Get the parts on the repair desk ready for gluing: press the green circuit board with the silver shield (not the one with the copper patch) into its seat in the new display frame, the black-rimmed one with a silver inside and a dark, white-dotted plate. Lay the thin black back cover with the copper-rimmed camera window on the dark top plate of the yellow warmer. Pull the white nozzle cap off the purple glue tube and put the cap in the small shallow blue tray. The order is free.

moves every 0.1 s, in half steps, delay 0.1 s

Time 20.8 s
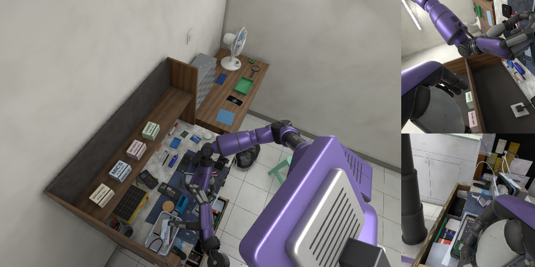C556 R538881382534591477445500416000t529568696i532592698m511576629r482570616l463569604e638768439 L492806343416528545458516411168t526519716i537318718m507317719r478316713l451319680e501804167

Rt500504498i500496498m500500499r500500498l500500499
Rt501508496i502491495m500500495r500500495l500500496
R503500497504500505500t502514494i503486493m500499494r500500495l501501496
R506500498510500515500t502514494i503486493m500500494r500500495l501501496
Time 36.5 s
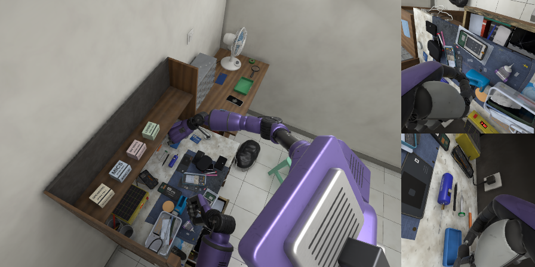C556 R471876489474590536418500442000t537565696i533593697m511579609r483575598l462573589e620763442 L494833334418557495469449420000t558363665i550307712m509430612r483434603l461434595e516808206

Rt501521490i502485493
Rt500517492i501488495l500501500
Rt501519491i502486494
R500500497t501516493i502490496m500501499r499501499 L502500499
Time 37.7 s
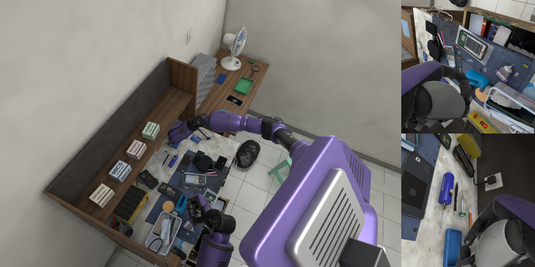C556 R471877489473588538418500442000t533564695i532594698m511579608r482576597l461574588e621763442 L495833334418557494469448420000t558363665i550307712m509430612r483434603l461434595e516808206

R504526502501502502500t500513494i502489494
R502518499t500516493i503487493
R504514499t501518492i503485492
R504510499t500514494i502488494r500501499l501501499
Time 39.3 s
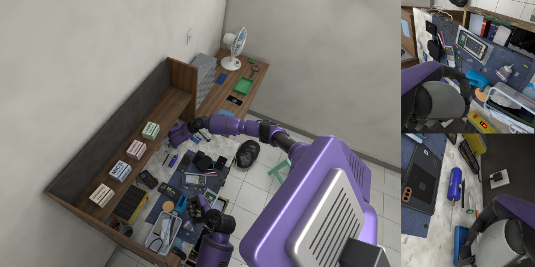C556 R471884490473588538418499443000t531565695i532594699m511579609r482576597l461574588e618767439 L494833334418557494469448420000t558363665i550307712m509430612r483434603l461434595e516808206

Rt500504498i500496498
Rt500499500i500501500l500501500
Rt500498500i500502500l500501500
Rt500497500i500503500
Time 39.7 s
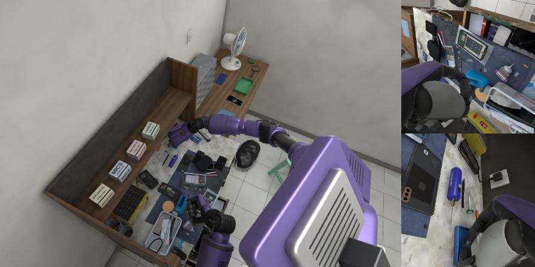C556 R471884490473588538418499443000t531564695i532596699m511579609r482576597l461574588e618767438 L494833334418557494469448420000t558363665i550307712m509430612r483434603l461434595e516808206

Rt501496500i500503500
Rt500491500i499512499m500499503r500499503l502497504
Rt499493500m500497512r500496510l502495508
Rt498496500m500497513r500497507l501497506
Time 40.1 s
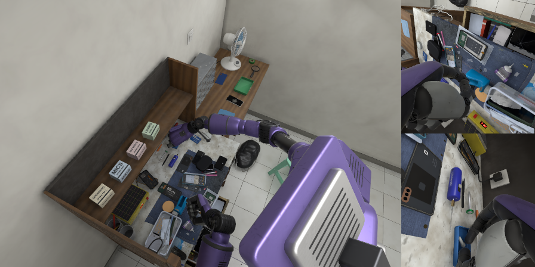C556 R471884490473588538418499443008t531557695i531604698m511579611r483575599l461572590e618767438 L494833334418557494469448420000t558363665i550307712m509430612r483434603l461434595e516808206

Rt499500500i499502500m500498513r500497510l501498509
Rt499501500m500500509r500501506l501499507
Rm500500504r500501506l501499507
Rm500501504r500500504
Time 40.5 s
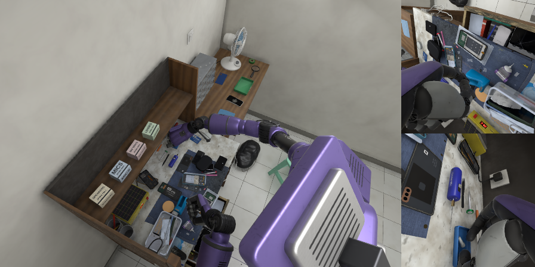C556 R471884490473588538418499443011t530555695i530609698m511576627r483573611l462569601e618767438 L494833334418557494469448420000t558363665i550307712m509430612r483434603l461434595e516808206

R503494500l501500502
R503492500
R504486499r500498502
R504478499
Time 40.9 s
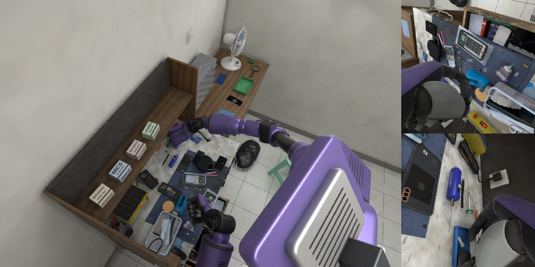C556 R471883490473588538418499443011t529556695i530609698m511576630r483572614l463569604e618767439 L494833334418557494469448420000t558363665i550307712m509430612r483434603l461434595e516808206

R503468500
R503460500
R504468499
R503484500
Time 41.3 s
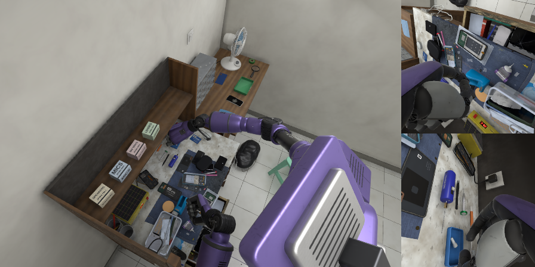C556 R471876490473588539418500443011t529556695i530609698m511576630r483570616l463569604e621763442 L494833334418557494469448420000t558363665i550307712m509430612r483434603l461434595e516808206

hold
hold
R526492491497506508500t500498500i500502500
R551484482492514515500t499490500i498510499
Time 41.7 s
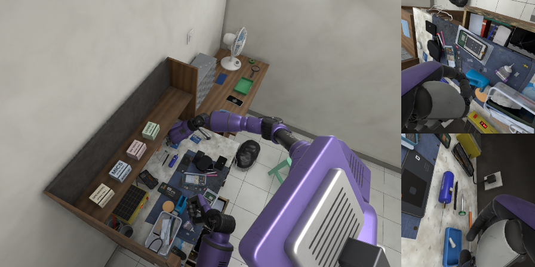C556 R471876489472588538418499443011t529556695i530609698m511576630r483570616l463569604e621763442 L494834334418557494469448420000t558363665i550307712m509430612r483434603l461434595e516808206

R563480475487520522500t498487508i497513510
R553478467481520524500t496486513
R545482461479520521500t497490511
R537482457477520520500t496495506i499503504
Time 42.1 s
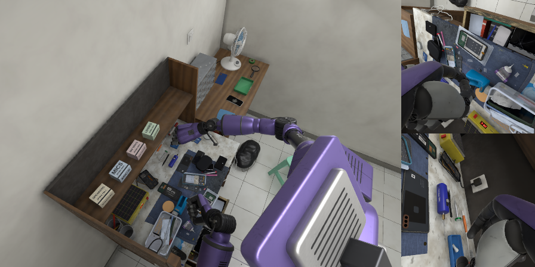C556 R481871483464587533412480457033t526541706i527623708m511577630r483570616l463569604e640763442 L495833334418557494470448420000t558363665i550307712m509430612r483434603l461434595e516808206

R533482456475518517500t499498502i499503502
R534482454472516514500t500498500
R529482454469516511500t502498499
R523486453467514508500t501500499
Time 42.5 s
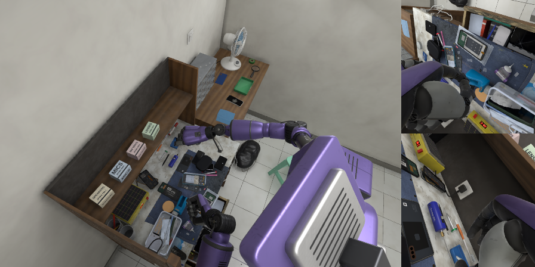C556 R488867472457588522411463475038t525537709i526626710m511577630r483570616l463569604e655766438 L495833334418557494470448420000t558363665i550307712m509430612r483434603l461434595e516808206

R519486455467512505500t501502499
R520486456464512502500t500501500
R517488459465512499500e485496507
R515490463465510496500
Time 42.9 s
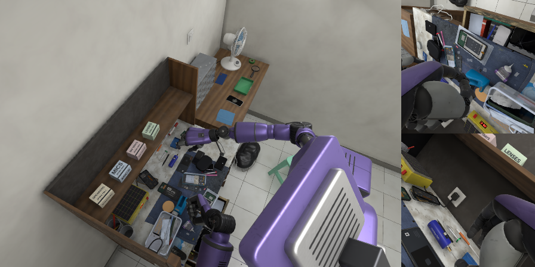C556 R491864462456590505410456495037t526538708i526626710m511577630r483570616l463569604e662765436 L494833334418557494470448420000t558363665i550307712m509430612r483434603l461434595e516808206

R513494463465510493500
R511494470468510491500
R509496471468508488500
R507498475467508486500
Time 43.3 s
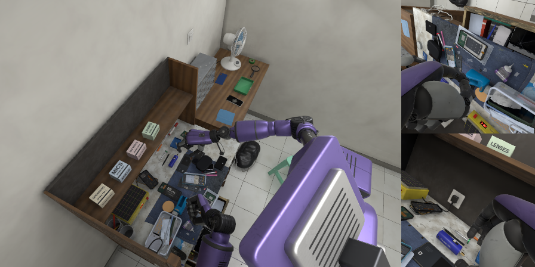C556 R493864453460591486409462513037t526538709i526626710m511577630r483570616l463569604e663758441 L494833334418557494469448420000t558363665i550307712m509430612r483434603l461434595e516808206

R507502481468508485500
R507506483470508484500
R506510489473508481500
R505516493475508480500
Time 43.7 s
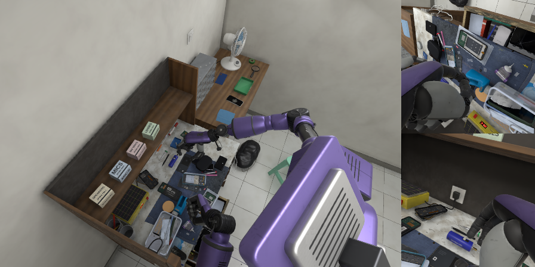C556 R494865448469589466406477527037t526538709i526626710m511577630r483570616l463569604e656750447 L494833334418557495469449420000t558363665i550307712m509430612r483434603l461434595e516808206

R503522503476510478500
R502530509476510478500
R502536517481508482500e430530492
R500536518487508485500e433536487
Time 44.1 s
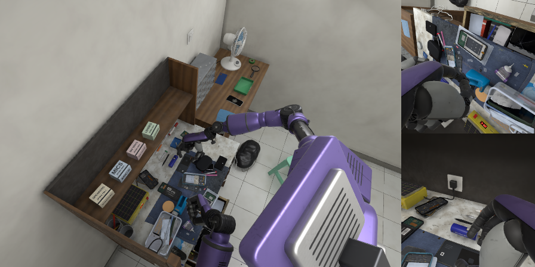C556 R495871448480584449406499535037t526538709i526626710m511577630r483570616l463569604e646748451 L494833334418557495469449420000t558363665i550307712m509430612r483434603l461434595e516808206

R502524511
R503506503503502497500
hold
hold
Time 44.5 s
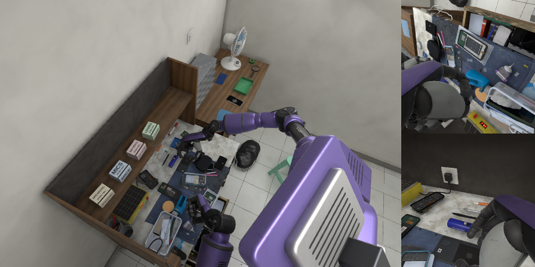C556 R495875450483582445407506537037t526538709i526626710m511577630r483570616l463569604e641751449 L494834334418557494469448420000t558363665i550307712m509430612r483434603l461434595e516808206

hold
hold
R496520493501498502500
R491540484
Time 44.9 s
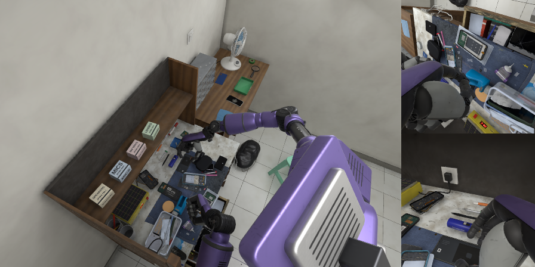C556 R495875450483583447407505537037t526538709i526626710m511577630r483570616l463569604e641750450 L494834334418557494469448420000t558363665i550307712m509430612r483434603l461434595e516808206

R493546482500498500500
R496534493
R502516499
hold
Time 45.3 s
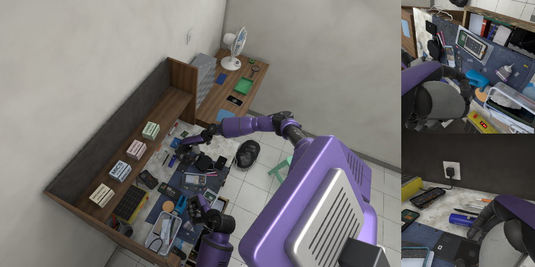C556 R493883448483583446407505536037t527538709i527624709m511577630r483570616l463569604e637757446 L494834334418557495469448420000t558363665i550307712m509430612r483434603l461434595e516808206

hold
Ri499502501
R506508498t499502497i501497493
R506514498t500505491i501497491
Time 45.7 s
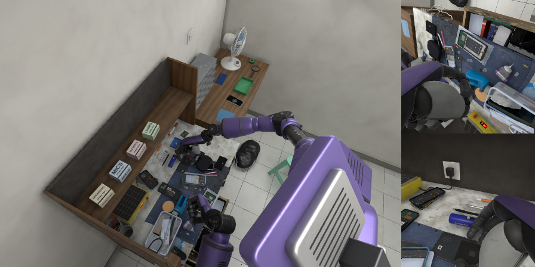C556 R493883448483583447407504536036t527538709i527624709m511577630r483570616l463569604e637757446 L494834334418557494469448420000t558363665i550307712m509430612r483434603l461434595e516808206

R506516498t500505497i500499500m500500499r500500499
R504512499t498502500i500498503m500500495r500501495l500500496
Rm500499494r500500495l501501496
Rm500499494r500500495l501501496
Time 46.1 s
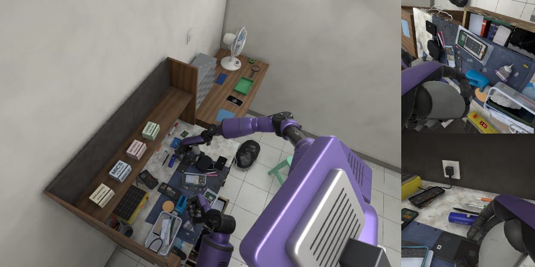C556 R493884448483583447407504537033t530539705i528621706m511577627r483571613l463569602e637758446 L495833334418557494469448420000t558363665i550307712m509430612r483434603l461434595e516808206

Ri499500501m500500494r500500495l501501496
Rm500500495l500501496
Rm500501496r499501496l500501496
hold
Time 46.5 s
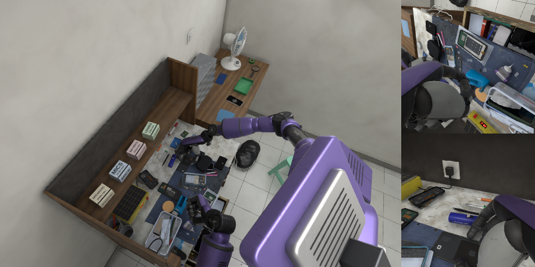C556 R493884448483583447407504537033t529539706i527621706m511576620r483571607l463570596e637757446 L495833334418557494469448420000t558363665i550307712m509430612r483434603l461434595e516808206

Rr499502498
Rt498504500i500499501m500500499
R507512496501500502500t498505499m500501497r500502497l501501498
Rt498506498i500498499m500501496r500502496l501501497
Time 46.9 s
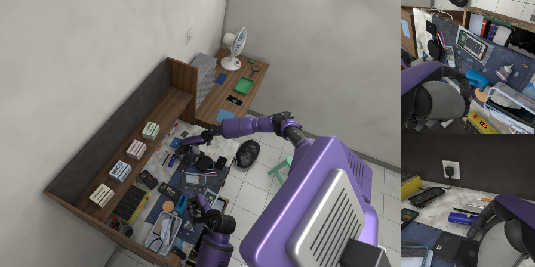C556 R493884448482583447407503537034t529539706i528621706m511577617r482572604l462571594e637758446 L494833334418557495469448420000t558363665i550307712m509430612r483434603l461434595e516808206

R507506496500500503500t498506497m500501496l501501497
R507500496i500497498m500500497r499502497l500501498
R506492498
R504484499
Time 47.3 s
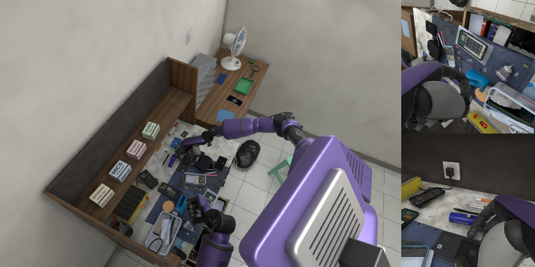C556 R493884447481583448407502537033t529541704i527623706m511578613r482574601l462573591e639758446 L494834334418557494469448420000t558363665i550307712m509430612r483434603l461434595e516808206

R503476500t499503499m500501498r500501498l501500499
R503472500t500504499
R502472499
R502474496t501505498
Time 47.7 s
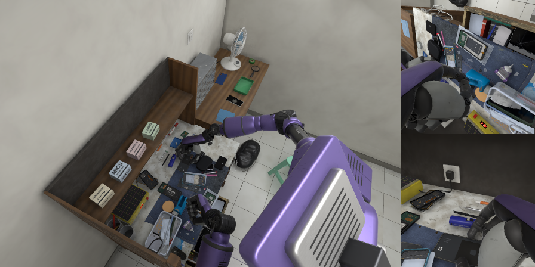C556 R493879448481583448407502537034t527540704i527623705m511579611r482575599l462573590e640755447 L494833334418557494469448420000t558363665i550307712m509430612r483434603l461434595e516808206

R503482497
hold
hold
hold
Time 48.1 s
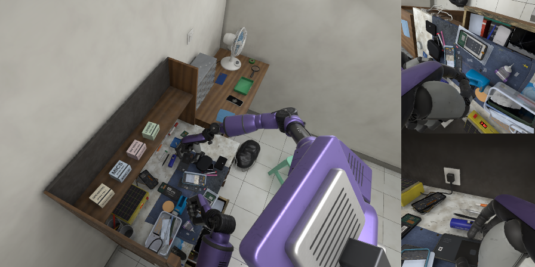C556 R493876447481583448407502537035t527540704i527623705m511579611r482575599l462573590e641752449 L495833334418557494469448420000t558363665i550307712m509430612r483434603l461434595e516808206

hold
hold
R498496510
R496494520
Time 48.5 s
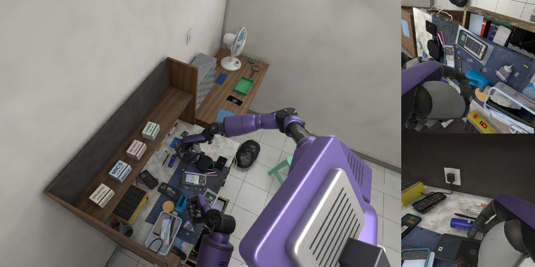C556 R493876447481583447407502537035t528540704i527623705m511579611r482575599l462573590e641752449 L494833334418557494469448420000t558363665i550307712m509430612r483434603l461434595e516808206

R490488522
R486484512
R474474488500500503500
R460464466498502504500
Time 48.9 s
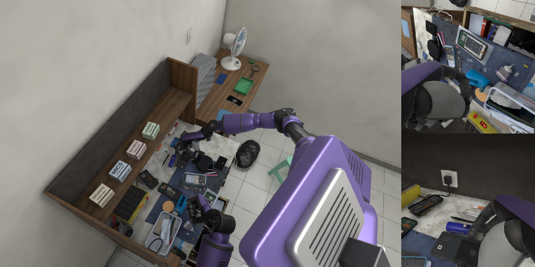C556 R490874451481583447407502537035t527540704i527623705m511579611r482575599l462573590e639753449 L494834334418557494469448420000t558363665i550307712m509430612r483434603l461434595e516808206

R450464448498502504500
R447466442498502504500t502505499i501495498
R446470438498502504500
R448474437498502504500
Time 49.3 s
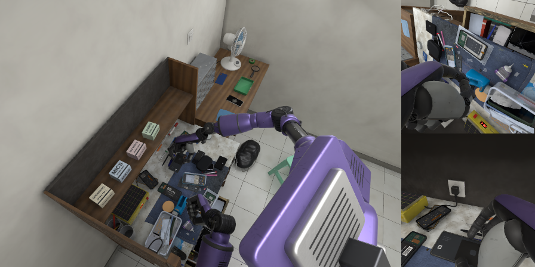C556 R479867440478581445407501538035t528540704i527623705m511579611r482575599l462573590e635751450 L494833334418557494469448420000t558363665i550307712m509430612r483434603l461434595e516808206

R452478441498500504500
R457480444e432498498
R460482447500500503500e423478506
R460484450500502503500e414468508
